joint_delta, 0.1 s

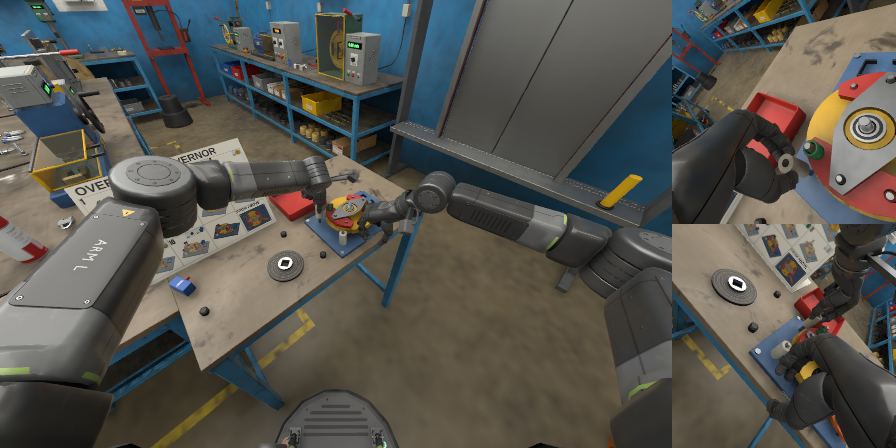R joints 75 44 -82 98 82 -52 -6, 494 -108 100, 1 0 -100, 52 85 1, 30, tips 15 24 125, 24 69 125, 6 69 125, -10 41 66, -21 39 60. L joints 92 10 -112 64 62 -59 78, 645 56 87, 2 2 -100, -98 -17 -2, 16, tips 14 -30 124, 23 -61 125, 6 -61 126, -11 -43 56, -22 -42 51. Torso joints 383. Base. Head 0 45. Camera 75 -1 578, 70 0 -71, 0 -100 0

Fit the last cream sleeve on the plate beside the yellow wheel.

R500500500500500500500499t500500500i500500500m500500500r500500499l500500500 L478496496488482513508485t500487496i499506498m500509496r500500500l501501501 B500500500
